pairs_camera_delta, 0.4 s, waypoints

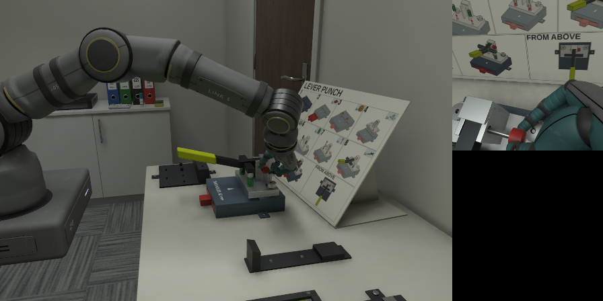R 94 41 782, -51 36 78, 82 49 30, 6, tips 13 27 104, 13 53 106, 5 37 55. Base. Camera 385, -1 -95 -31

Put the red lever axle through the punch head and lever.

position x=-4 y=-6 z=+20 grip=-6 thumb thumb_x=+0 thumb_y=+6 thumb_z=-2 index index_x=+1 index_y=-6 index_z=-2 middle middle_x=+0 middle_y=+0 middle_z=+0 | base forward=+0 left=+0 turn_left=+0.0
